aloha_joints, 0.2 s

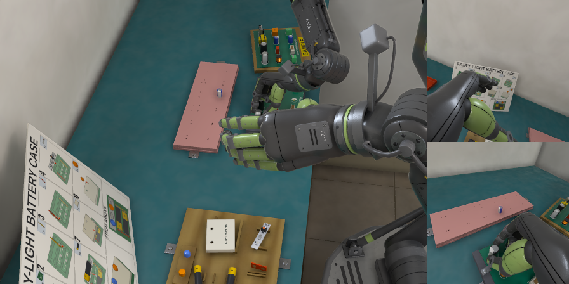R joints 75 40 -110 130 25 -105 169, 421 -174 52, 45 20 -87, 44 -90 2, 9, tips 16 28 125, 16 61 126, 7 44 65, -10 42 57, -22 41 52. L joints 62 63 -10 107 90 -82 72, 467 282 462, 22 -81 -55, -96 -27 1, 96, tips 15 12 123, 21 -106 124, 4 -106 125, -13 -107 122, -28 -104 102. Torso joints 407. Base. Camera 552 880 1022, -1 -71 -71, -100 7 -5
[1.090, 1.106, -0.171, 1.874, 1.571, -1.438, 1.250, 1.00, 0.015, 0.012, 0.123, 0.021, -0.106, 0.124, 0.004, -0.106, 0.125, -0.013, -0.107, 0.122, -0.028, -0.104, 0.102, 1.313, 0.693, -1.915, 2.267, 0.431, -1.839, 2.945, 0.09, 0.016, 0.028, 0.125, 0.016, 0.061, 0.126, 0.007, 0.044, 0.065, -0.010, 0.042, 0.057, -0.022, 0.041, 0.052, 0.407, 0.000, 0.000, 0.000]

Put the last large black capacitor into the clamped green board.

[1.090, 1.107, -0.171, 1.875, 1.571, -1.438, 1.250, 1.00, 0.015, 0.012, 0.123, 0.021, -0.106, 0.124, 0.004, -0.106, 0.125, -0.013, -0.107, 0.122, -0.028, -0.104, 0.102, 1.319, 0.696, -1.907, 2.276, 0.441, -1.846, 2.940, 0.28, 0.015, 0.018, 0.124, 0.015, 0.075, 0.125, 0.007, 0.044, 0.067, -0.010, 0.041, 0.061, -0.021, 0.040, 0.056, 0.407, 0.000, 0.000, 0.000]
